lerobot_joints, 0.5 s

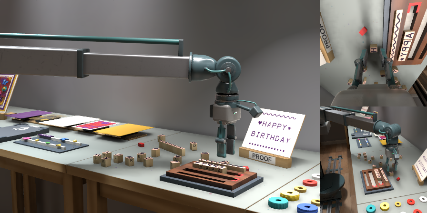R joints 58 88 274 274 0 -88 33, 581 -855 58, 0 0 -100, -100 3 0, 33. Torso joints 635. Base. Camera -551 -1499 381, 78 61 -15, 61 -79 0
{"j1.pos": 58.2, "j2.pos": 87.7, "j3.pos": 273.8, "j4.pos": 273.8, "j5.pos": 0.0, "j6.pos": -87.9, "j7.pos": 33.4, "grip.pos": 34, "t1.pos": 635.2, "forward.pos": 0.0, "left.pos": 0.0, "turn_left.pos": 0.0}

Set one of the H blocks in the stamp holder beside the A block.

{"j1.pos": 58.2, "j2.pos": 86.9, "j3.pos": 274.2, "j4.pos": 274.2, "j5.pos": 0.0, "j6.pos": -87.0, "j7.pos": 33.4, "grip.pos": 34, "t1.pos": 635.2, "forward.pos": 0.0, "left.pos": 0.0, "turn_left.pos": 0.0}
